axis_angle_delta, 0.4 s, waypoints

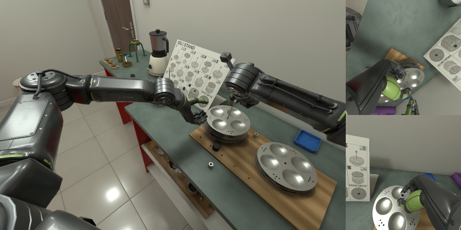R 612 -43 186, 32 26 -91, 64 -77 1, 4, tips 15 34 124, 16 61 125, 7 45 62, -11 43 56, -22 42 51. L 568 67 162, 70 -70 -17, 12 -12 99, 35, tips 15 -22 124, 21 -72 125, 4 -72 125, -12 -72 121, -27 -74 109. Base. Camera 102 30 544, 68 25 -69, 34 -94 0

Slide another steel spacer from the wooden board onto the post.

right position: 0.0 0.0 -4.9; rotation: 0.68 -0.14 0.72 0.4; gripper: 0.0; thumb: 0.1 1.0 -0.3; index: 0.0 -1.0 -0.3; middle: 0.0 0.0 0.1; ring: 0.0 0.0 0.0; little: 0.1 0.0 0.0
left position: 0.0 -0.1 0.0; gripper: 3.5; thumb: 0.0 0.0 0.0; index: 0.0 0.0 0.0; middle: 0.0 0.0 0.0; ring: 0.0 0.0 0.0; little: 0.0 0.0 0.0
base: 0.0 0.1 0.0
